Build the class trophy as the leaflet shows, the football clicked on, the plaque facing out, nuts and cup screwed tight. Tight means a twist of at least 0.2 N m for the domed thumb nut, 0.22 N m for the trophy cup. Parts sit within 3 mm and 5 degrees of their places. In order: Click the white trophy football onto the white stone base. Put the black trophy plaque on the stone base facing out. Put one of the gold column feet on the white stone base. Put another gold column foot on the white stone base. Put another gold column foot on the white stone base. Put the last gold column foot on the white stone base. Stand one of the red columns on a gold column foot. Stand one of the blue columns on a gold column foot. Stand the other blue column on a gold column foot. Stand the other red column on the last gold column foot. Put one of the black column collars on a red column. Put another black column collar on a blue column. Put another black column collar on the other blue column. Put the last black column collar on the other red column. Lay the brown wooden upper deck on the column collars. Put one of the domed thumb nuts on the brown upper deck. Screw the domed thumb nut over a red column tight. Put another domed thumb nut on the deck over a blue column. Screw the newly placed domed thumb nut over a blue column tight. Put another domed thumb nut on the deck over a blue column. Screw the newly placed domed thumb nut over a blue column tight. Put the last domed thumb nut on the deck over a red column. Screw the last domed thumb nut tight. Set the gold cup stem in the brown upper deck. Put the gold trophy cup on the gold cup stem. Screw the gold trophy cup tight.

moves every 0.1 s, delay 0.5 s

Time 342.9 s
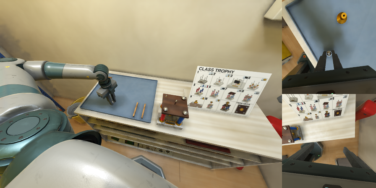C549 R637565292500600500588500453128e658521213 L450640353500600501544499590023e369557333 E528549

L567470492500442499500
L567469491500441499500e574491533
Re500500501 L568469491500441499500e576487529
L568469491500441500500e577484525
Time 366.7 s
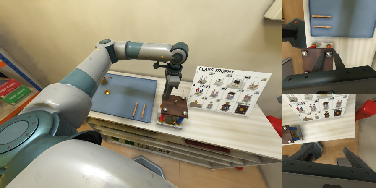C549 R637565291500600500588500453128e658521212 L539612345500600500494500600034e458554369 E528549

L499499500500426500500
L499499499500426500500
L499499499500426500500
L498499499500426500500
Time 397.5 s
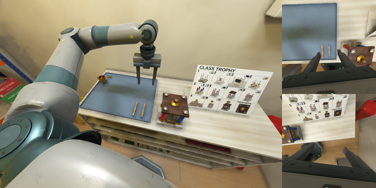C549 R637563291500600500588500453128e657520212 L505596357500600500600500492073e424541366 E528549

L436515538500483500500
L436514538500483500500
L436514538500483500500e466503475
L436514538501483501500
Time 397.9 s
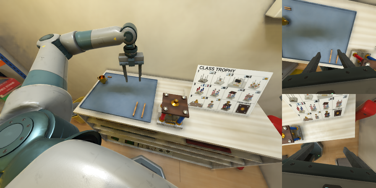C549 R637563291500600500588500453128e658520212 L485602369501600500599499511073e403545359 E528549

L436515538501483501500
L436514537501483501500
L436514537501483500500
L437514537501483500500
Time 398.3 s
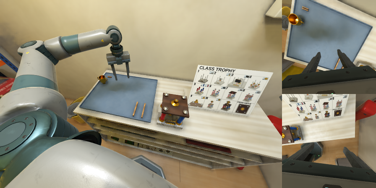C549 R637563291500600500588500453128e658520212 L465607382501600499596499529073e388549350 E528549

L438514537501483501500
L440514536501484501500
L447516532501485501500
L455518527501488500500
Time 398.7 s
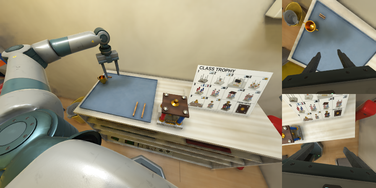C549 R637563291500600500588500453128e658520212 L444612394500600499588500547073e378550343 E528549

L467521519501491501500
L478522513501494501500
L488520506
L495515503
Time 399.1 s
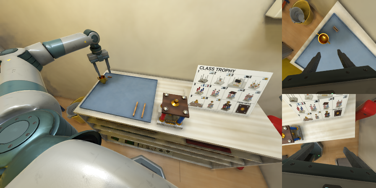C549 R637563291500600500588500453128e658520212 L425617407501600499578500562073e374552338 E528549

hold
hold
L500500499
hold
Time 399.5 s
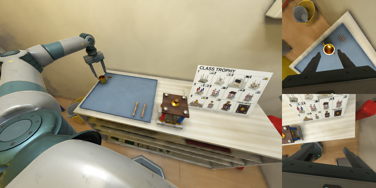C549 R637563291500600500588500453128e658520212 L414624413500600499571500570073e374553338 E528549

hold
hold
hold
L502498498
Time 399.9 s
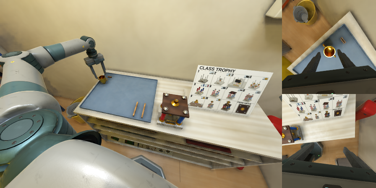C549 R637563291500600500588500453128e658520212 L413627414500600500571500570073e374554338 E528549

hold
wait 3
L500502499
L500507499
L500516500500499500500e503501503
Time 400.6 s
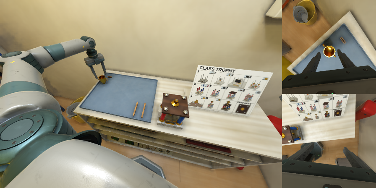C549 R637563291500600500588500453128e658520212 L414627413500600500571500570073e374554338 E528549

L500522500
L500521500500498500500
L500517499
L500510499
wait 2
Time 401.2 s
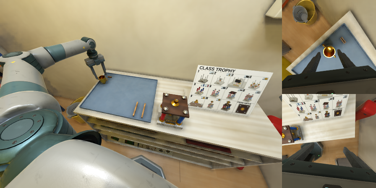C549 R637563291500600500588500453128e658520212 L414629414500600500571500571073e374555338 E528549

hold
L501499499500500500460
L501499499500500500460
L500499499500500500460
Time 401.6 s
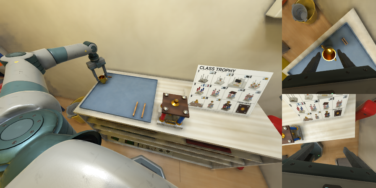C549 R637563291500600500588500453128e658520212 L414635414500600500570500572073e375555339 E528549

L500499499500500500490
L500499499500500500490
L500499499501500500490
hold
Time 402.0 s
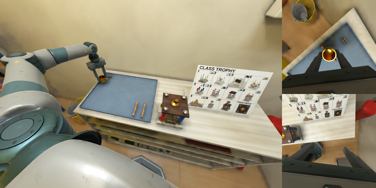C549 R637563291500600500588500453128e658520212 L414636414500600500570500572056e375555339 E528549

hold
hold
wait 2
L501493499
L503486497500499500500
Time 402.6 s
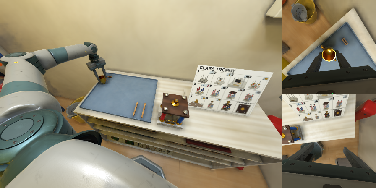C549 R637563291500600500588500453128e658520213 L414636414500600500570500572056e375555339 E528549

L511475492500494500500
L521467485500487500500
L535466476500479500500
L546471468499472500500
L554475464499467499500
L558477462499465499500
L559478461499465499500
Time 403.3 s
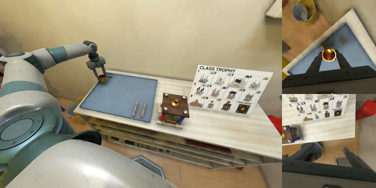C549 R637563291500600500588500453128e658520212 L415633413500600500568500573056e374555338 E528549

L559478461499465499500e516494515
L559478461499465500500e520493519
L559478461500464500500e523492520
L559479460500464500500
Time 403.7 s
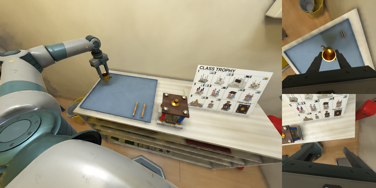C549 R637563291500600500588500453128e658520213 L428623405500600501546500589056e374553338 E528549

L559478461500464499500
L558478461499464499500
L558478461499464499500
L558478461499464500500e543490527
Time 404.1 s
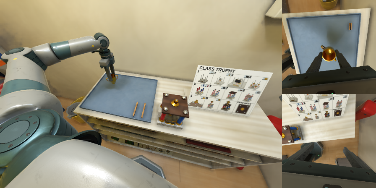C549 R637564291500600500588500453128e658520212 L446617393500600500509500600056e378552342 E528549

L558479461499464500500e548487527
L558479461500465500500e551485526
L558478461500465500500e555485525
L558478461500464499500e557482522
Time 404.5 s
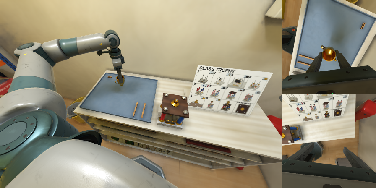C549 R637564291500600500588500453128e658521212 L465610381500600501469499595056e386550349 E528549

L558478461500464499500e560481520
L558479461500464499500
L558478461500464500500
L558479461499464500500
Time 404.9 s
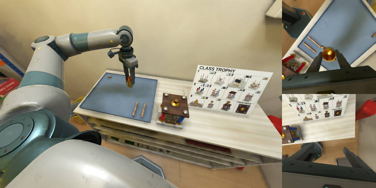C549 R637563291500600500588500453128e658520212 L484603369500600500435500576056e401546357 E528549

L558478461499464500500
L557479461500464499500
L557479461500465499500
L556481462500465499500
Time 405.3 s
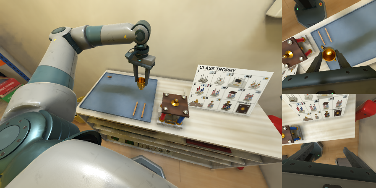C549 R637563291500600500588500453128e657520212 L503596357500600501411500545056e419539364 E528549

L554483463500466499500
L549486467500469499500
L543489471500473499500e550480488
L535491476500478499500
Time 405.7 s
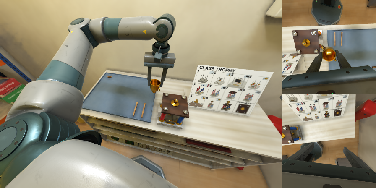C549 R637563291500600500588500453128e657520212 L522589344499600500400499506056e441532367 E528549

L528493480500482499500
L520495486500487499500
L513497490500491500500
hold
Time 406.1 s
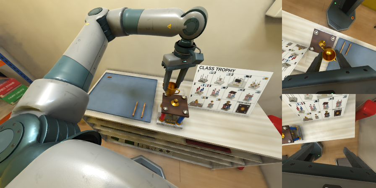C549 R637563291500600500588500453128e657520212 L540584333500600500405500469056e462524365 E528549

L502498497
hold
hold
hold
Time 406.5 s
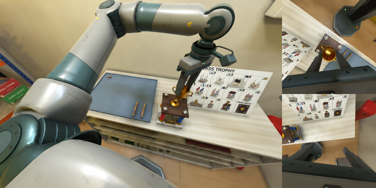C549 R637564291500600500588500453128e657520213 L550582326500600500414500449056e473520362 E528549

hold
hold
L498500500
L497500500
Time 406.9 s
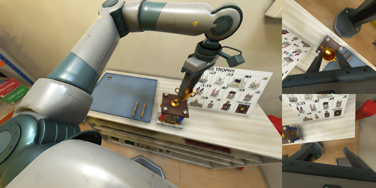C549 R637564291500600500588500453128e657520213 L552582325500600500416500445056e476519361 E528549

hold
L497499500
hold
hold
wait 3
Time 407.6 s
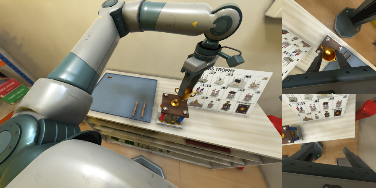C549 R637564291500600500588500453128e657520212 L552582325500600500416500445056e475519361 E528549

hold
L496503504
L493508509
L491513512
L490515513
L492515509500500499500
L495514505
L497513501
L499511500
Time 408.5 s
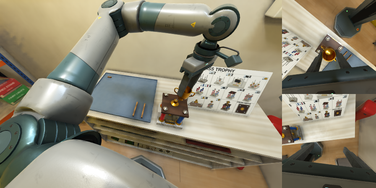C549 R637564291500600500588500453128e657520213 L551583326500600500416500445056e474520361 E528549

L499508499
hold
hold
hold
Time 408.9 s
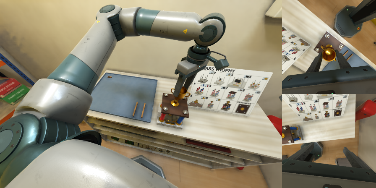C549 R637564291500600500588500453128e657520212 L549588329500600500416500445056e471523363 E528549

L499501500500524500500
L499501500500547500500
L499501500500567500500
L499501500500574500500
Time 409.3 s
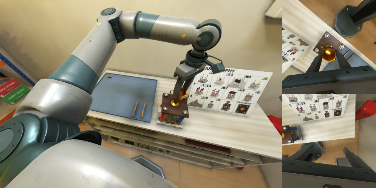C549 R637564291500600500588500453128e657520212 L549591330500600500416500445056e471525364 E528549

L499501500500577500500
L499501500500577500500
L499501499500578500500
L499501499500578500500
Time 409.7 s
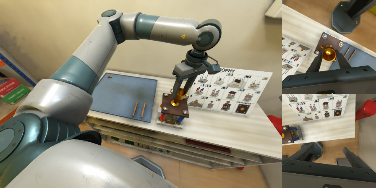C549 R637564291500600500588500453128e657520213 L549591330500600500404500471056e471527364 E528549

L499501499500578500500
L499501499500578500500e503512501
L499501499500578500500
L499501499500578500500
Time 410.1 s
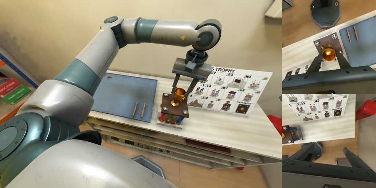C549 R637564291500600500588500453128e657520213 L549591330500600500415500552056e472532365 E528549

L499501500500578500500
L499501500500578500500
L499501500501578500500
L499501500501577500500
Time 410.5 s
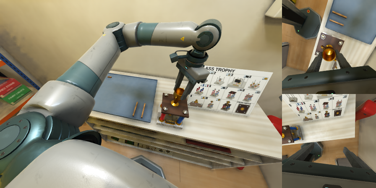C549 R637564291500600500588500453128e657520213 L549591330500600500484500599056e473536365 E528549

L499501500500577500500
L499501500500578500500
L499501500500578500500
L499501500500578500500e502508500
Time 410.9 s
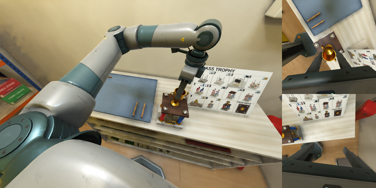C549 R637563291500600500588500453128e657520213 L549591330500600500564500577056e474539366 E528549

L499501500500578500500
L499501500500578499500
L499501500500578499500
L499501500500578500500
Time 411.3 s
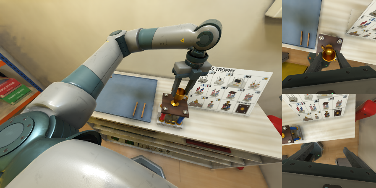C549 R637563291500600500588500453128e657520213 L549591330500600500600500502056e475543366 E528549

L499501500500578500500
L499501500500574500500
L499501500500554500500
L499501500500531500500
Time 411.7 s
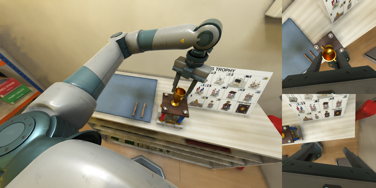C549 R637563291500600500588500453128e657520213 L549590330500600500567500426056e476545366 E528549

hold
hold
hold
hold
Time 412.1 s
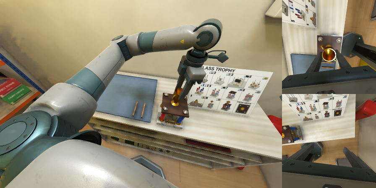C549 R637563291500600500588500453128e657520213 L549591330500600500490500400056e477548366 E528549

hold
L499499500
hold
hold
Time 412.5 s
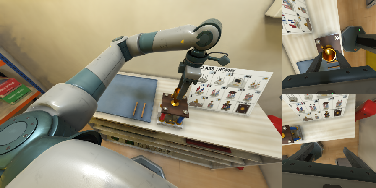C549 R637563291500600500588500453128e657520213 L549591330500600500473500404056e477549366 E528549

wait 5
L499499500500500500540
L499499500500500500540
L499499500500500500540
L498499499500500500521
hold
hold
L499499499500495500500e497495501
L499500499500475499500e491473501
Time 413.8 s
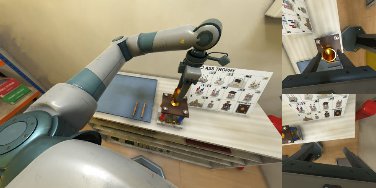C549 R637563291500600500588500453128e657520213 L549590330500600500473500404085e477549365 E528549

L499501500500453499500e490463500
L498500500500436499500
L498500500500428500500
L499499499499426500500e496484499
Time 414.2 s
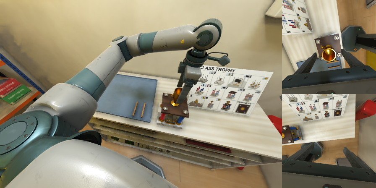C549 R637563291500600500588500453128e657520213 L549590330500600500473500404106e477549365 E528549

L499499499499425500500
L499498499500425499500
L499498500500424499500
L498498499500425500500
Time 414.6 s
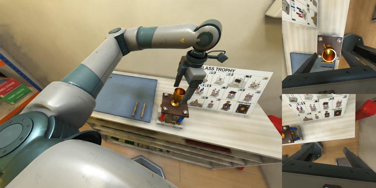C549 R637563291500600500588500453128e657520212 L549591330500600500512500401106e474540366 E528549

L498499500500425500500
L499499500500425500500e498486498
L499499500500425499500
L499499499500424499500
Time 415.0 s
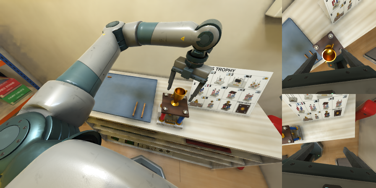C549 R637563291500600500588500453128e657520212 L549591330500600500582500442106e473535365 E528549

L498499499500424499500
L498499499500425500500e498485497
L498499500500425500500
L499499500500425499500
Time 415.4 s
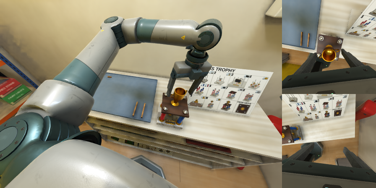C549 R637563291500600500588500453128e657520213 L549591330500600500598500522106e472531365 E528549

L499499499500425499500
L498499499500425499500e499483495
L498499500500425500500
L499499500500425500500
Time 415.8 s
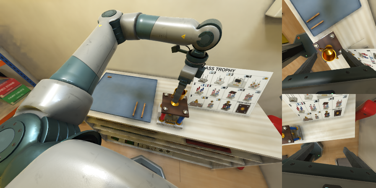C549 R637563291500600500588500453128e657520213 L549591329500600500549500587106e471526364 E528549

L499499500500430500500
L499499499500450499500
L498499500500472499460
L498499499500489500460
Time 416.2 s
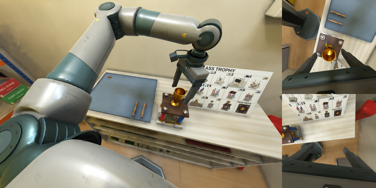C549 R637563291500600500588500453128e657520213 L549591329500600500468500595106e471521362 E528549

L498499500500497500460
L499499499500499500460
L499499499500500500490
L499499499500500500490
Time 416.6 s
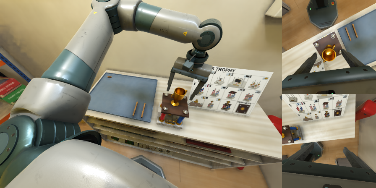C549 R637563291500600500588500453128e657520213 L549591330500600500411500546106e470515361 E528549

L499499499500506500490
L499499499500526500500
L499499499500548500500e501512504
L499499499500564500500
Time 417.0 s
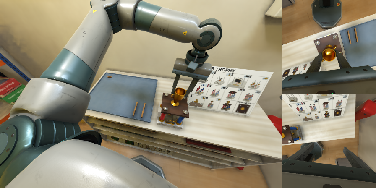C549 R637563291500600500588500453128e657520213 L549590330500600500407500537055e470515361 E528549

L498499499500571500500
L498499500500574500500
L498499500500575500500e502518505
L498499500500575500500
